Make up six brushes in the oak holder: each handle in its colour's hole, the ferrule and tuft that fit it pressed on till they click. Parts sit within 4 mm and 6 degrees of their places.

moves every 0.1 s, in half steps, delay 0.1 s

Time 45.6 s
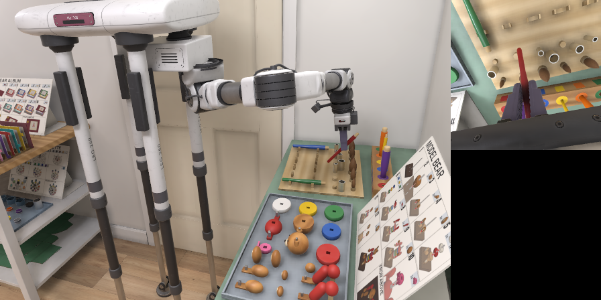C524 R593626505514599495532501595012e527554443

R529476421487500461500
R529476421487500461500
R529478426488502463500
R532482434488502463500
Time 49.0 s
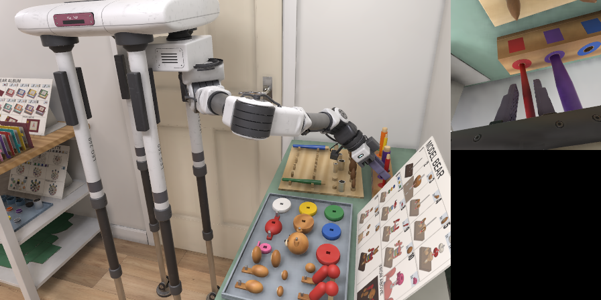C524 R616636477566571476534500594025e513568433

R489486504
R475478509501498502500e484488495
R462476514502498508500e482478496
R454482517504500516505
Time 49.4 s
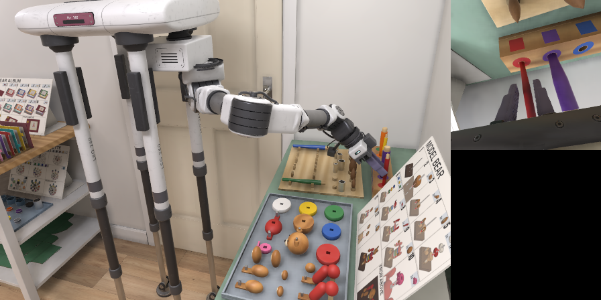C524 R613633478566572477533500594025e511566433

R451494519509500527500
R451506519511498535500
R451512519513498539500
R452516520514500540500
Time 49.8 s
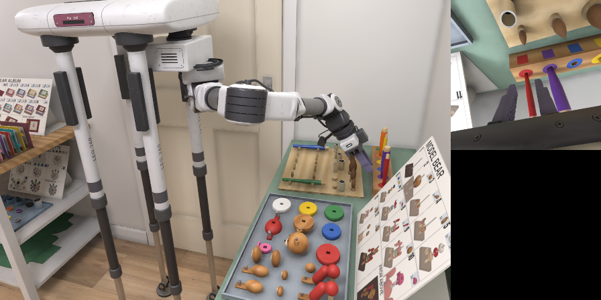C524 R603632481551584482533501595030e509559433

R452516520514500540500
R452514520514498540500
R449514520514498540500e511504503
R449512520514500540500e516510505
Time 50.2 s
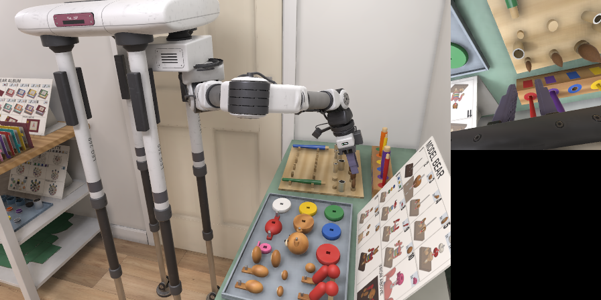C524 R593635485526596490532501595030e511556434

R449512520514500540500
R449512520514498540500
R449512520514498540500
R449510520512498541500
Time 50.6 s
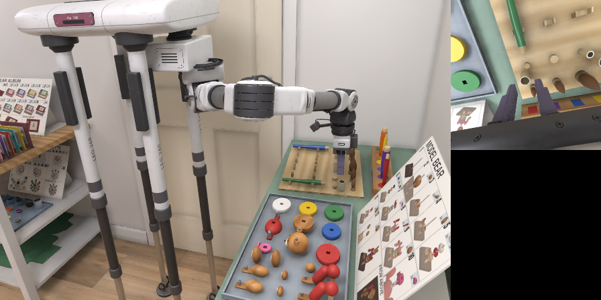C524 R582637489499600500531500595030e514558435

R449508520512498541500
R449508520514498540500
R449508520514500540500
R451506519514500540500
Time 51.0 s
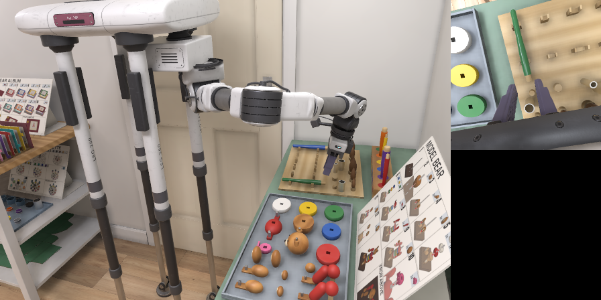C524 R572639493471595509530500595030e518561436

R453506518514500540500
R454506517513498539500
R459506516513498539500
R462506514511498535500
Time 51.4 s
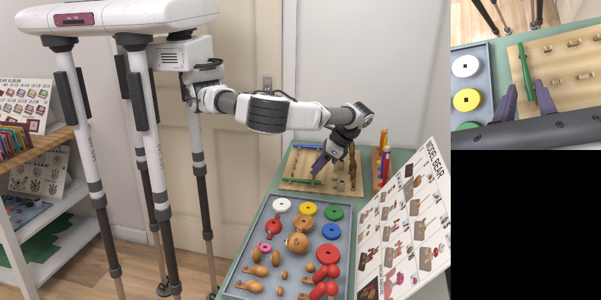C524 R563640497446583517530500596030e522567437

R472508511509500527500
R482510508505500518500
R490508503503500510500
hold
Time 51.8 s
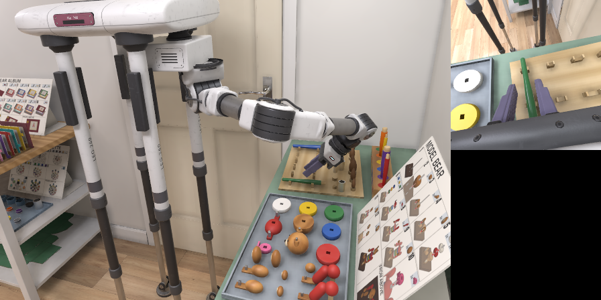C524 R558642499433571521529500596030e525573439

R500500500
hold
hold
R500512500
R498524501
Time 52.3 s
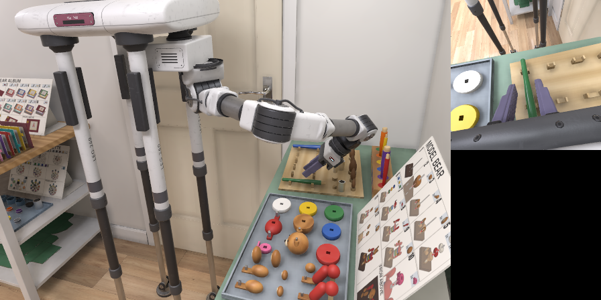C524 R558642499432571521529500596030e526573439

R498538501
R500542500
R500538500
R500528500
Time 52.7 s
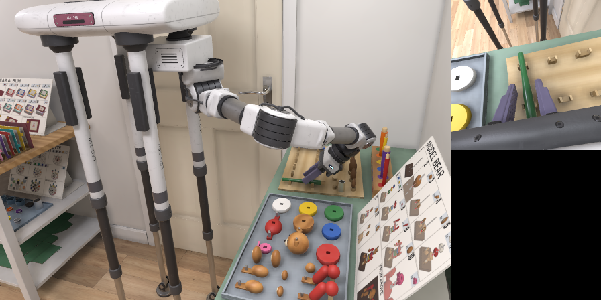C524 R557649499432571521529500596030e526577440

R500514500
hold
hold
R500500500500500500470
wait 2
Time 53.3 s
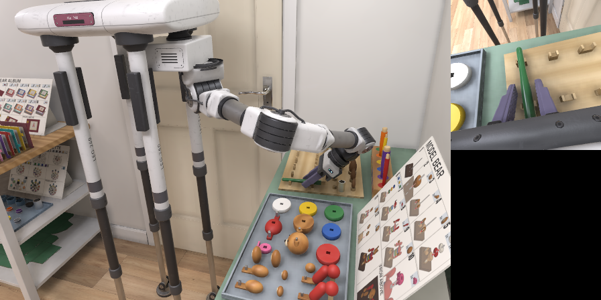C524 R557652499432571521529500596030e527579440

hold
hold
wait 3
R503484501499500498500
R506468503498500497500
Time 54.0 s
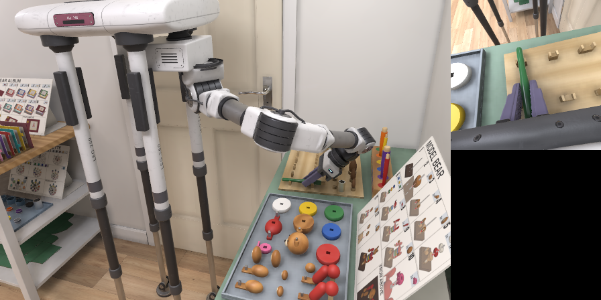C524 R557652499432571521529500596015e527579440

R517452513496500489500
R529446523493500479500e504448502
R542442534490500471500
R549442539489502465500
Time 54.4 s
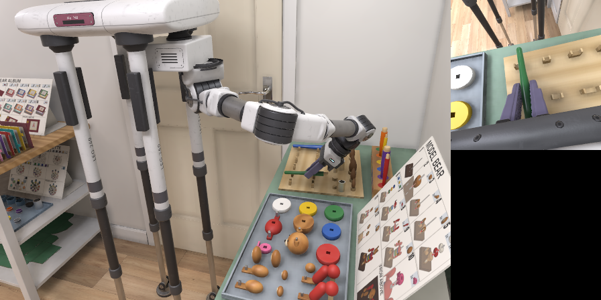C524 R560644501438576518529500596015e527573440

R553444541488502463500
R556446542488502463500
R561456546488500463500
R566466548488500463500
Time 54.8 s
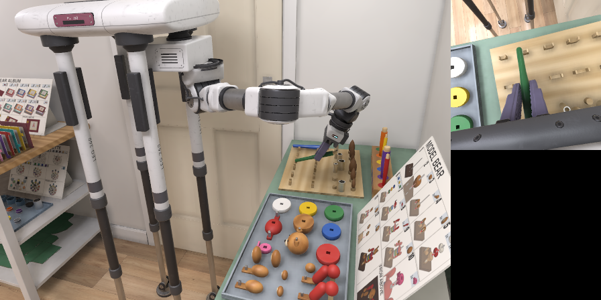C524 R571632509459590512530501595015e530562443

R569476553488502463500
R573482555489502460500
R574486557489502460500
R575484556487500461500
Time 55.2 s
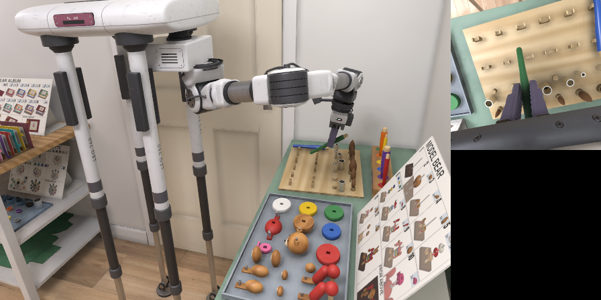C524 R585627520484599504531501595015e536554450

R574484557488500463500
R574484557487500461500
R573484555489502460500
R574482554489502460500e539486556
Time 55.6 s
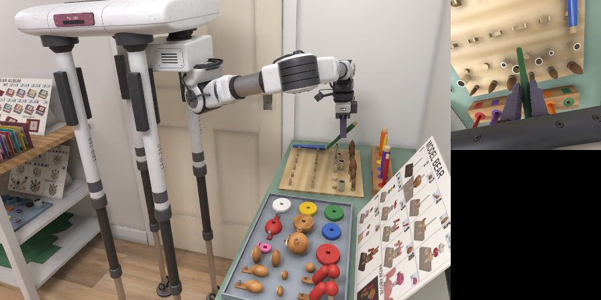C524 R600624531510599495531501595015e545549460

R574482554488502463500e542506554
R574482554487502461500e542508559
R572486546487502461500
R568490535487502461500
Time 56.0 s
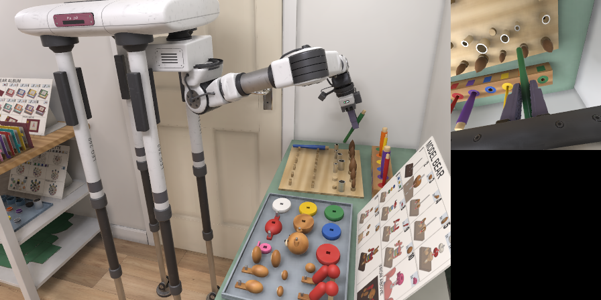C524 R615620542535593487533501595015e553548472

R564498516487502461500
R559506499488502463500
R547512490489500469500
R533510486491500475500
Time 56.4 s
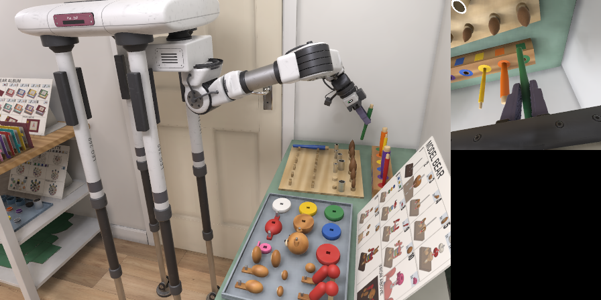C524 R628619547558579479534500594015e557547481

R517506490
R507502496499500494500
hold
R501502497
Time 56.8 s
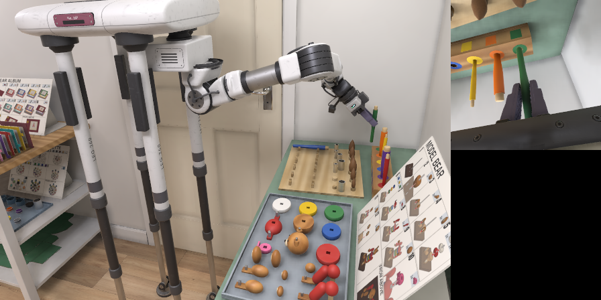C524 R632620545567571477533500594015e558548482

hold
R509504495
R520506491
R531512485
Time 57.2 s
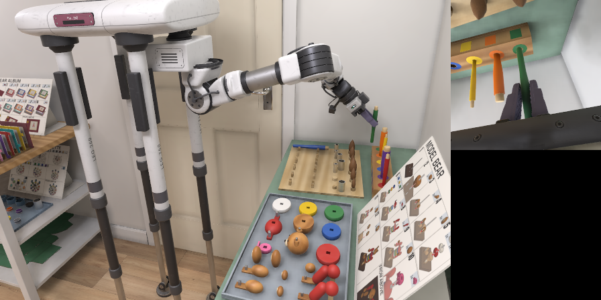C524 R634621545567571477534500594015e558549482

R537516484
R529520486
R517524493
R505528497
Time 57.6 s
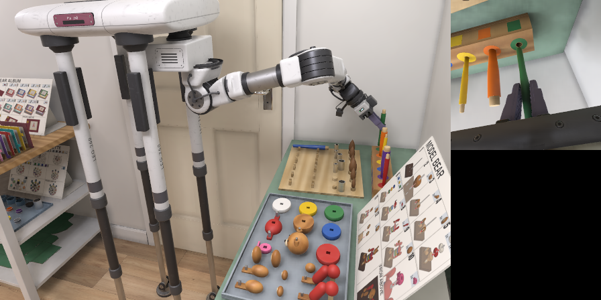C524 R639624542567571477534500594015e559551482

R500534500
R500538500
R500542500
R500534500
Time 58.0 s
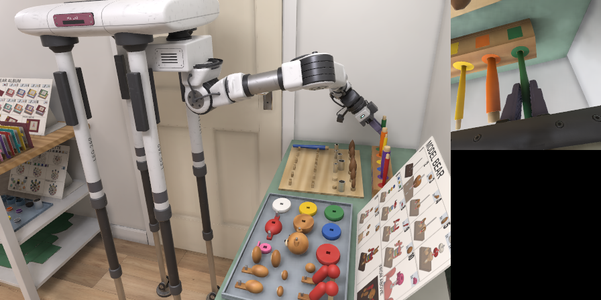C524 R640630542567571477533500594015e560555482

R498524501
R500514500
hold
hold
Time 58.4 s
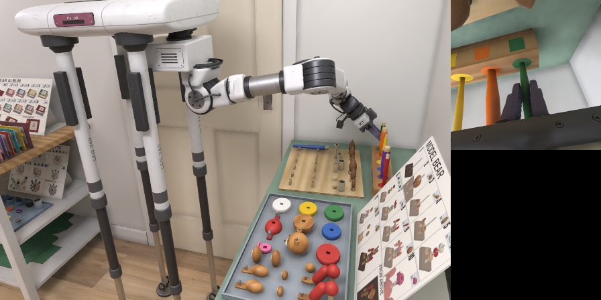C524 R640636542567571477533499594015e561558483

hold
hold
R500500500498502501515
R500500500498502501513
R500500500500500500500
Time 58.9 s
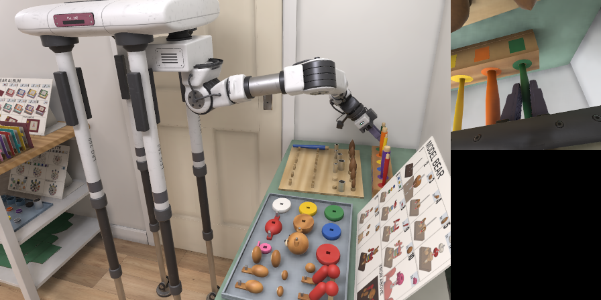C524 R640636542566571476534500594019e562558484

hold
R497498499
R489488504
R475478509501500502500
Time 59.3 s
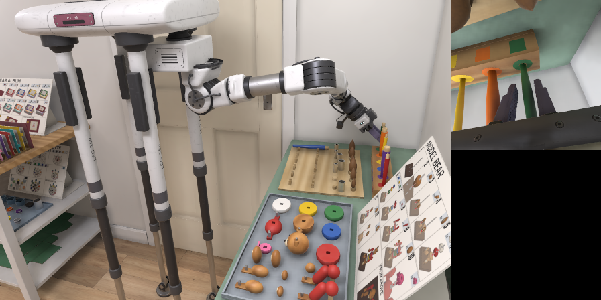C524 R640636542567571476534500594028e561558483

R460472515502500508500
R451476519504500516505
R447488523509498527500
R445500524511498535500
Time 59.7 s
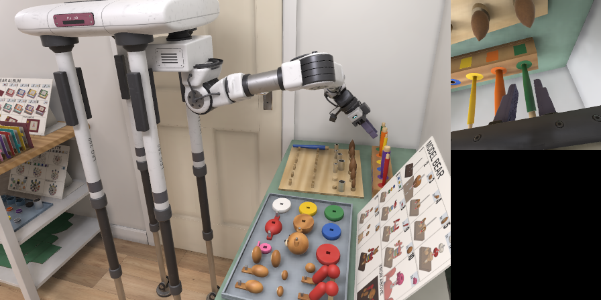C524 R632631545561576478533500594028e560554482

R445506524513500539500
R443506525514500540500
R443506525514498540500
R443504525514498540500
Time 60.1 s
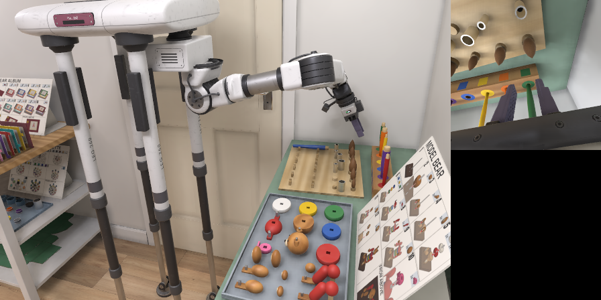C524 R620632550539591486533500594033e559553480

R442504528514498540500
R441504526514498540500
R441504526514498540500
R443502525512500541500
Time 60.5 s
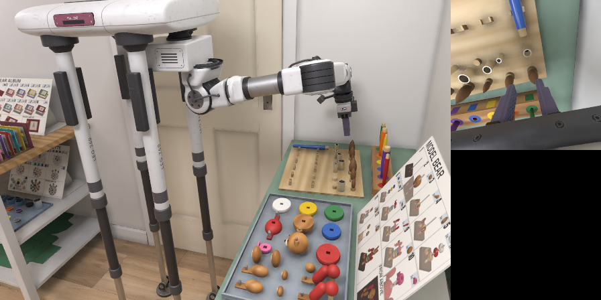C524 R609632555513599495532500595033e560557480

R443500525512500541500
R441502526513498539500
R445506524513498539500
R448508522514498540500
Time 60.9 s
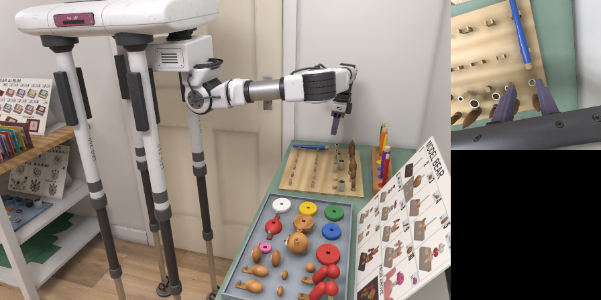C524 R597633560485599504531501595033e561563480

R454514519514500540500
R455520518514500540500
R458522519514498540500
R460522518514498540500
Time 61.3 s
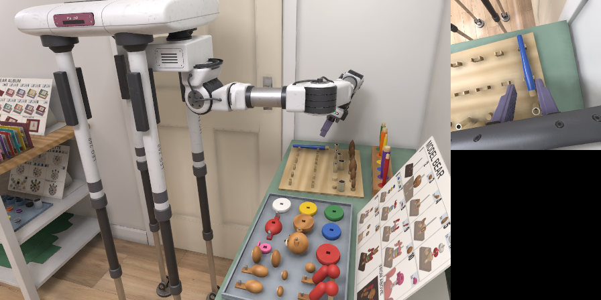C524 R586636565455588514530500595033e563575482

R463522516513498539500
R467522514511500535500
R474520510509500527500
R482518508505500518500
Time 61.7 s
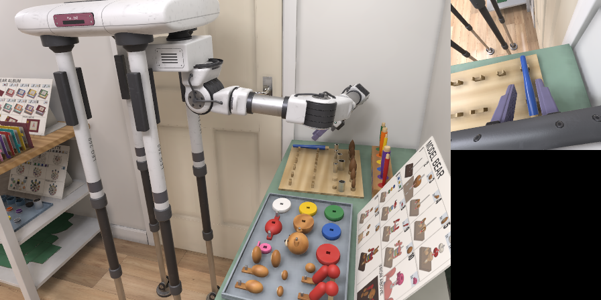C524 R580640568437575520530500595033e563584485

hold
R497504502
R499500498500500500500
hold
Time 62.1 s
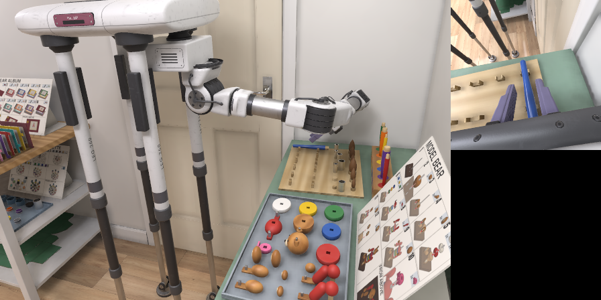C524 R578642569433571521530500596033e563588486

hold
R502512499
R504524500
R504538500
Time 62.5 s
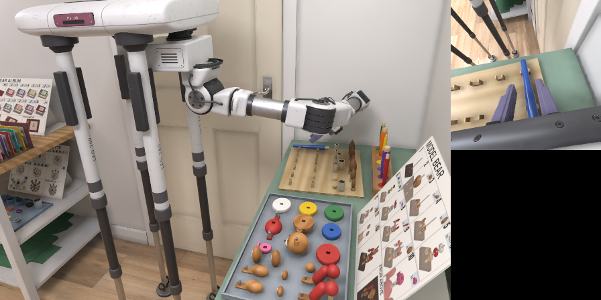C524 R578643568433571521530500596033e563588486

R504542500500498500500
R502540499
R500528500
R500514500
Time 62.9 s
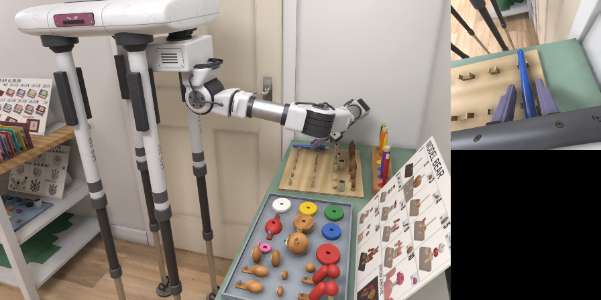C524 R579651568432571520529500596033e563592487

hold
hold
R500500500500500500467
hold
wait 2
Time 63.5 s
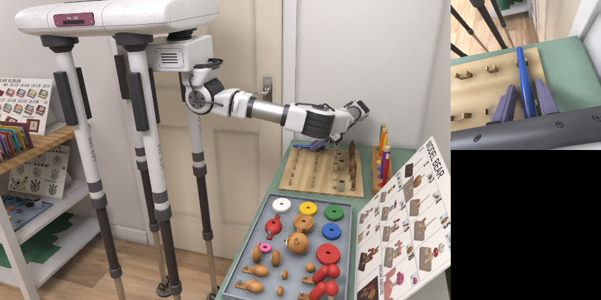C524 R579652568432571520529500596033e563593488

hold
hold
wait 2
R502486499
R503470494498500497500
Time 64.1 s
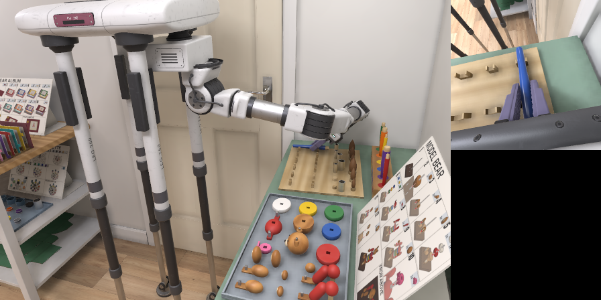C524 R579652568432571520529500596017e563593488

R507452484495502487500
R513446474493502479500
R519442464490500471500
R522444458490500466500
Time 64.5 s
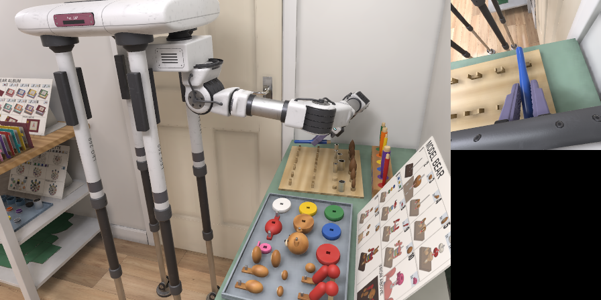C524 R581644565438577519530500596017e563586483

R525444454488500463500
R525446451488502463500
R528452448486502462500
R529462442486502462500
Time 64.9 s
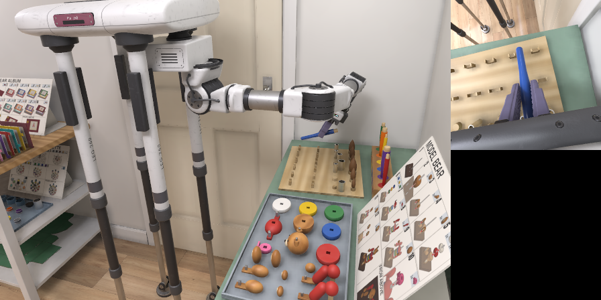C524 R585633557459590512530500595017e559573475

R533472436488500463500
R534478430488500463500
R535482427488502463500
R537482426486502462500
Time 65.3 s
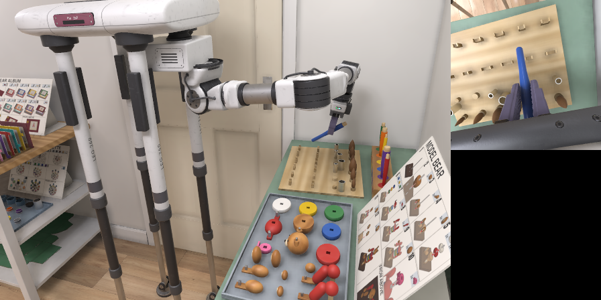C524 R592627544484599504531501595017e553562465

R537484426486502462500
R538482428487500461500
R535482427487500461500
R535480427487502461500
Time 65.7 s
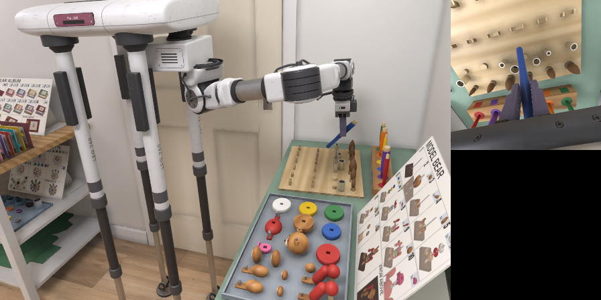C524 R599623529510599495532501595017e544555457

R535480427488502463500
R536480429488502463500
R538486437487502461500
R542492449487502461500
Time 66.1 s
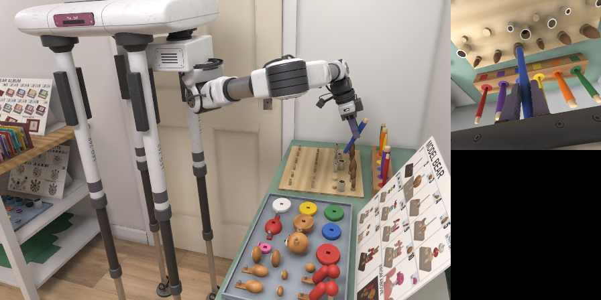C524 R606619515536593487533501595017e534550449

R544500464487500464500
R544506475487500464500
R538508486489500469500
R532506491492500474500
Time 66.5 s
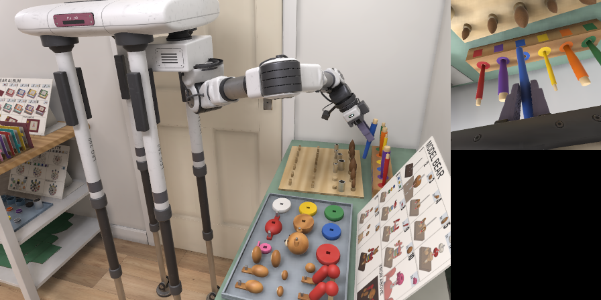C524 R615619506558579479533501594017e531549447

R518504495
R506502499499500494500
hold
hold
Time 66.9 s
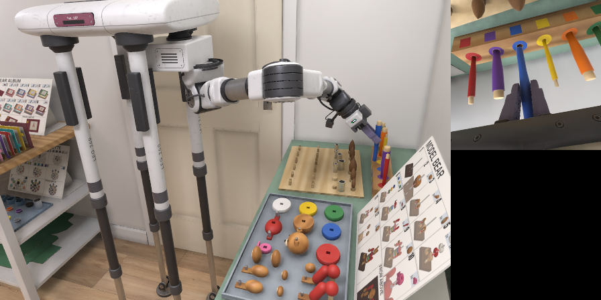C524 R619620505567571477533500594017e532551447

hold
R512508493
R525516488
R532524487
R528526489
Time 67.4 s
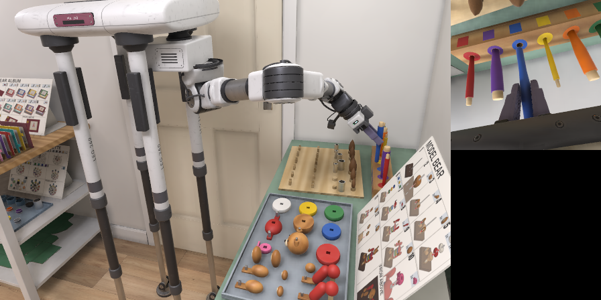C524 R621621504567571477533500594017e533553447

R519526494
R508528498
R500532500
R500534500
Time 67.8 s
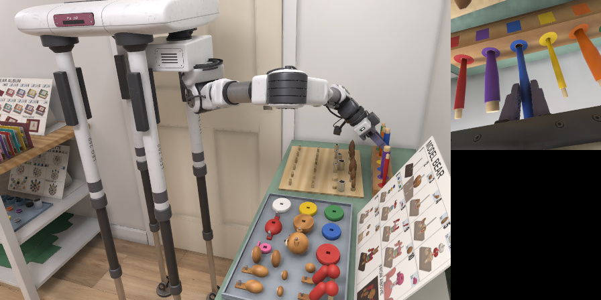C524 R625627503567571477533500594017e535556448

R500538500500502500500
R500536500
R500528500
R500518500
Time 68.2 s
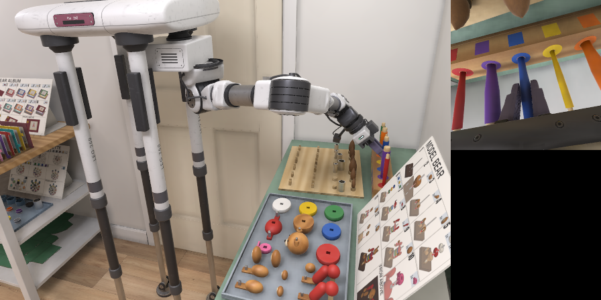C524 R625634503567571476534500594017e537561448

hold
hold
hold
R499500498500500500514
R499500498500500500513
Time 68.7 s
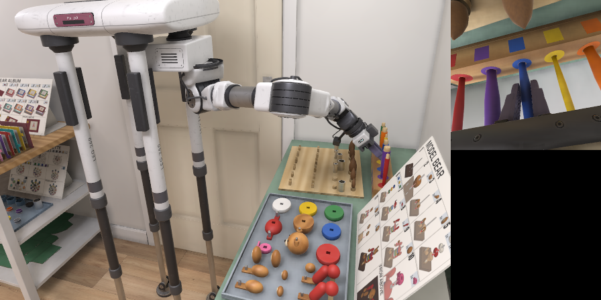C524 R625636503567571476534500594017e537562448

hold
R500500500
R498498501
R489488504
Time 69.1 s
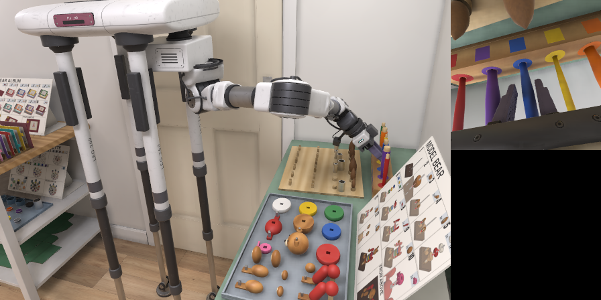C524 R625636502567571476534500594030e537562448

R476474507501500502500
R460460502502500508500
R443452493504500516503
R432448477509500525500
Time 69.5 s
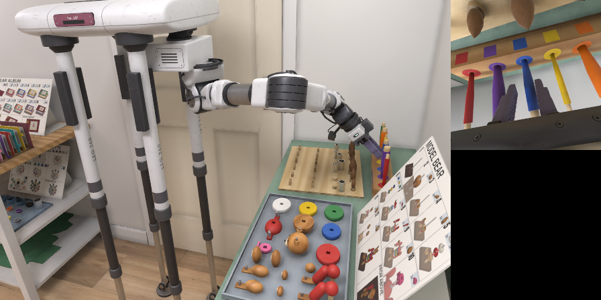C524 R619630503564573477534500594030e534558447

R425450464512500533500
R425458460513500536500
R425472462513498539500
R435504466513498539500
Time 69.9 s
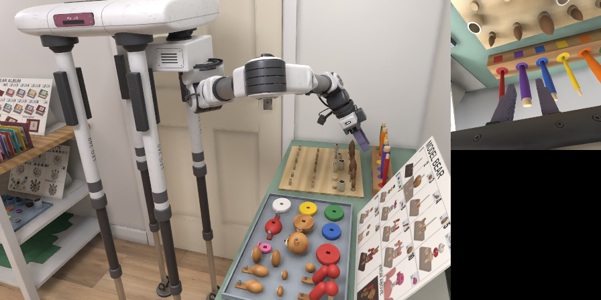C524 R605621497547587483534500594033e521547442

R443534472513500539500
R450560477515500540500
R453570478515500540500
R456574479513500536500
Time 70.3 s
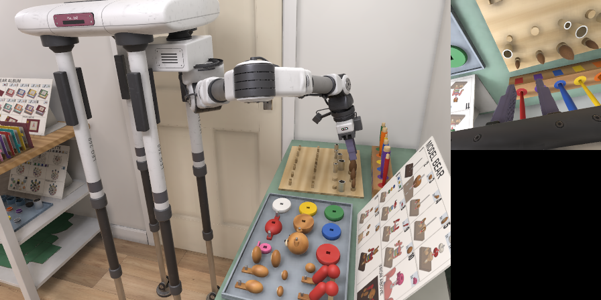C524 R593628491522597492533500594033e515548438

R460570481512500533500
R472556486508500526500
R482540492505500518500
R491520496
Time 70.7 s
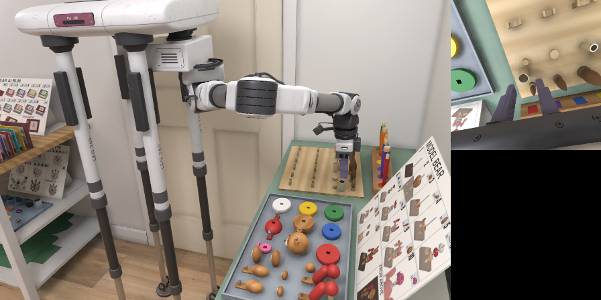C524 R586641488502600499533500594033e515556436

hold
hold
hold
R500510500
R500520500
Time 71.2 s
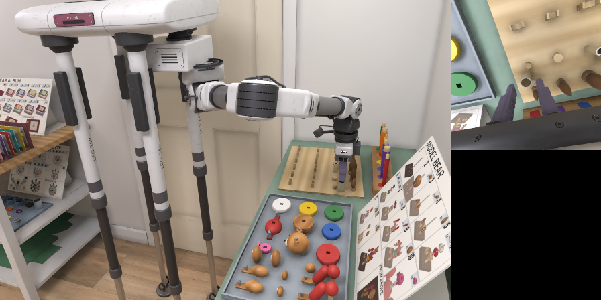C524 R585642488500600500534500594033e516558436

R500532500
R502534499
R500530500
R500522500
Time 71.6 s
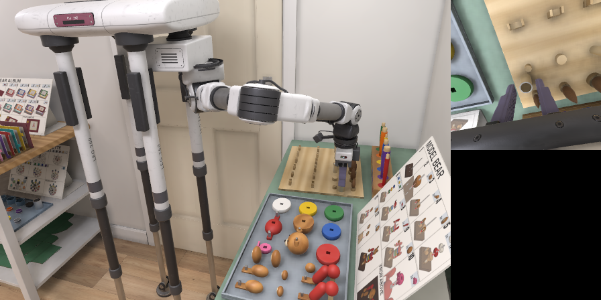C524 R585648487500600500533500594033e517561436

hold
R500504500
hold
R500500500500500500467
hold
